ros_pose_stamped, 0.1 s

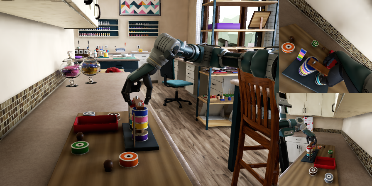R 554 -69 148, 0 0 -100, 94 33 0, 42, tips 15 18 124, 23 76 126, 6 75 125, -10 40 66, -22 39 60. Base. Camera 373 745 366, 21 -95 -22, -98 -21 0
pose: {position: {x: 0.5543, y: -0.0686, z: 0.1479}, orientation: {x: 0.580, y: 0.815, z: 0.001, w: 0.000}}
gripper: {position: 0.0417}
thumb: {thumb_x: 0.0152, thumb_y: 0.0185, thumb_z: 0.1244}
index: {index_x: 0.0234, index_y: 0.0755, index_z: 0.1257}
middle: {middle_x: 0.0057, middle_y: 0.0749, middle_z: 0.1249}
ring: {ring_x: -0.0096, ring_y: 0.0400, ring_z: 0.0659}
little: {little_x: -0.0215, little_y: 0.0392, little_z: 0.0597}
base: {forward: 0.0000, left: 0.0000, turn_left: 0.000}

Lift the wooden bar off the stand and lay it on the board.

pose: {position: {x: 0.5545, y: -0.0687, z: 0.1481}, orientation: {x: 0.580, y: 0.814, z: 0.001, w: 0.000}}
gripper: {position: 0.0396}
thumb: {thumb_x: 0.0153, thumb_y: 0.0210, thumb_z: 0.1244}
index: {index_x: 0.0234, index_y: 0.0726, index_z: 0.1257}
middle: {middle_x: 0.0062, middle_y: 0.0729, middle_z: 0.1253}
ring: {ring_x: -0.0097, ring_y: 0.0400, ring_z: 0.0657}
little: {little_x: -0.0210, little_y: 0.0393, little_z: 0.0595}
